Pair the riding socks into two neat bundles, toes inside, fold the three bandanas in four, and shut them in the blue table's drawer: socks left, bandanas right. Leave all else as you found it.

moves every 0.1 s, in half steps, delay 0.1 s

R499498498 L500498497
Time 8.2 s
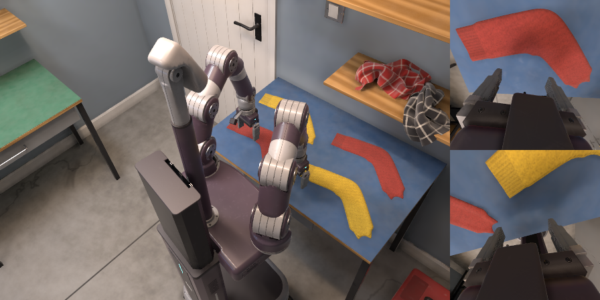C550 R539814469500600500562500421094e528695438 L496810532500600500561500421094e479691504

B505502503
L499498498 B516508512
B530515522
B540519529
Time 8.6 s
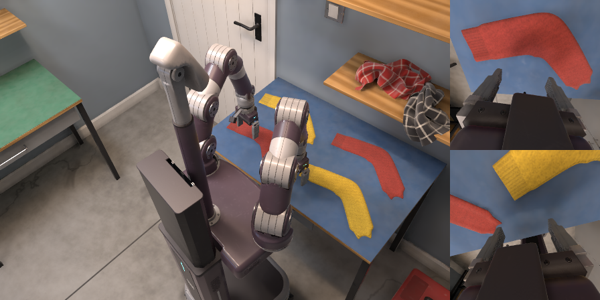C550 R540813477500600501564500424094e531695446 L495809538500600501564501423094e479691511

B544521532
B541520530
B532516523
R497496490 B518509513
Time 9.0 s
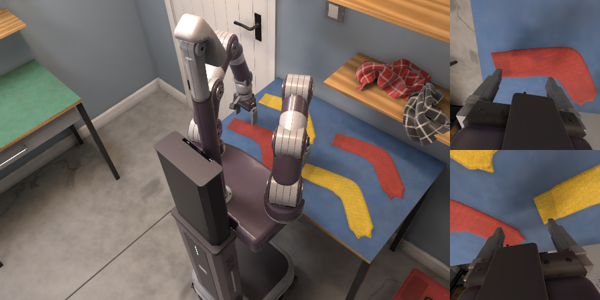C550 R544814502500600500571500429094e536695469 L493810560500600500570500429094e479691528

hold
hold
hold
hold
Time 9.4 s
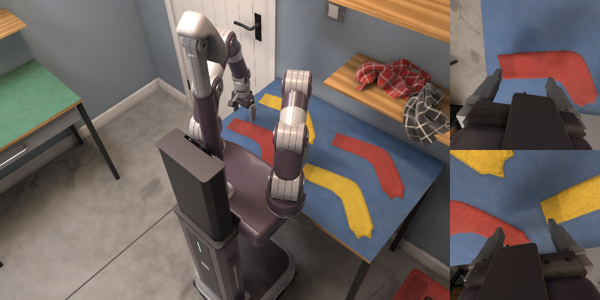C550 R543813502500600500571500430094e537695470 L492809559500600500571500430094e479691529

hold
hold
hold
R500498493 L501498495
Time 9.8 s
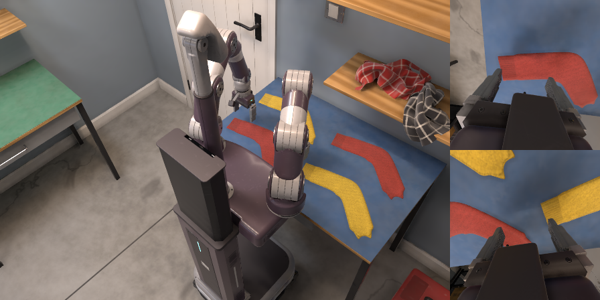C550 R544814503500600500571500430094e537695470 L492810560500600500571500430094e479691530

R511500482500504500500 L513500483
R520502467500508500494 L526502469500498500494
R532502447500510500500 L539502452500496500500
R538502434500512500495 L548504440500496500496
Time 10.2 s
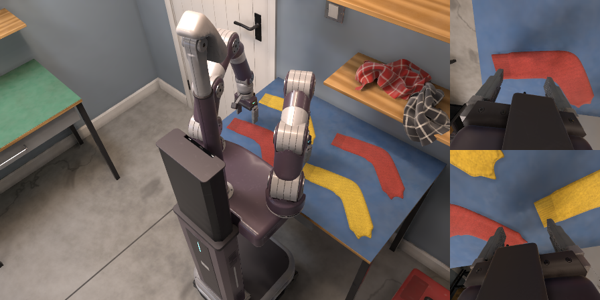C550 R548814496500600500568500426088e540694468 L498811554500600500572500431088e483691527

R541502430500514500500 L553504435500496500500
R543502431500514500496 L553506435500496500497
R541504430499514498500 L551506436499496498500
R541504430499514498497 L553506435499496498496
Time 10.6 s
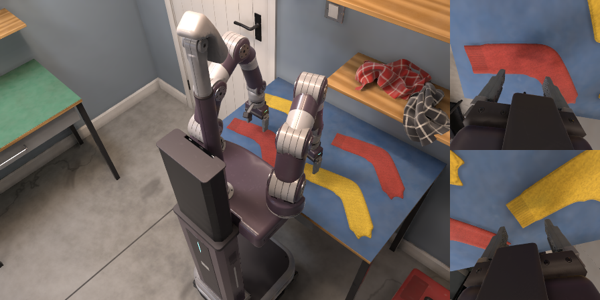C550 R557815482500600501560501420081e547692461 L509812541499600501574501433081e491691520

R541504430499514498500 L553506435499496498500
R542504429499514498496 L553506435499496498496
R542504429499514498500 L554506437499496498500
R541502430500514500496 L554506437499496498496
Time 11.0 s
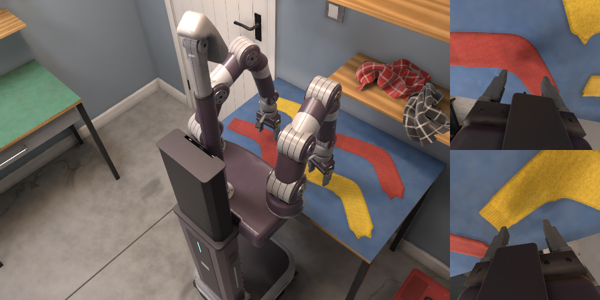C550 R566816467500600501551501414074e555691453 L521814528499600501576501435073e499692512

R542502432500514500500 L554506437499496498500
R542504429497514499496 L551506436499496498497
R542504429497514499500 L551506436497496499500
R541504430499514498497 L554506437497496499496
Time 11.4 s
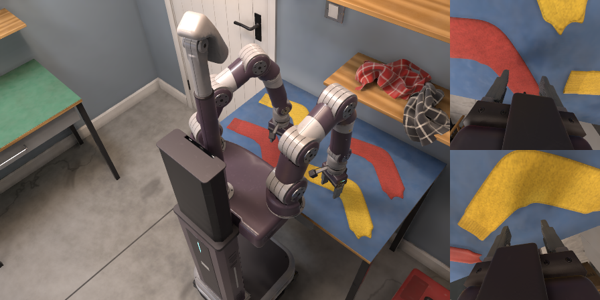C550 R576817452499600501541501409066e563692443 L533815514499600501578502438066e507695503

R541504430499514498500 L554506437499494498500
R541504430499514498496 L554506437498494497496
R541504430499514498500 L554506437
R542504429499514498496 L552506438499496498496
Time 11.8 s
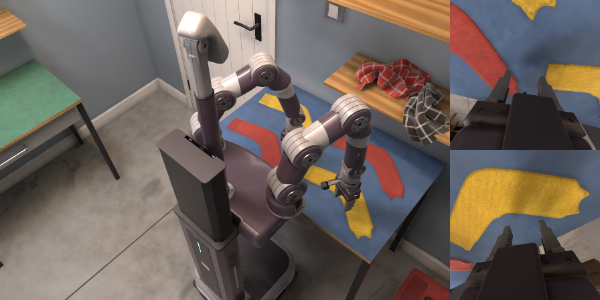C550 R585818437500600501531501405059e570693432 L545817501499600501581501441058e513698494

R542504429497514499500 L552506438499496498500
R541502430497514499497 L552506438499496498497
R537502437499512498500 L548506442497496499500
R532502444499510498500 L540504449497496499500
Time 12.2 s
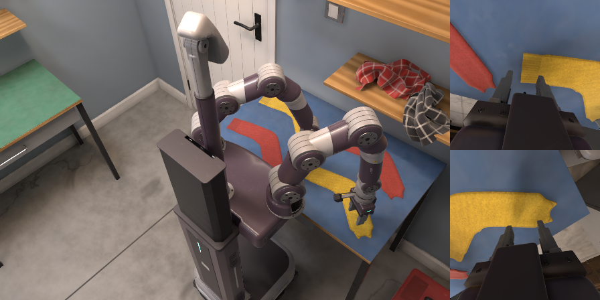C550 R593819424500600501523501403052e574694424 L555819489499600501582501443051e517702488

R524500458497508499500 L531502461
R515500470497506499500 L522502474499498498500
R507500484 L511500487
R502498496499500498503 L502498496499500498503
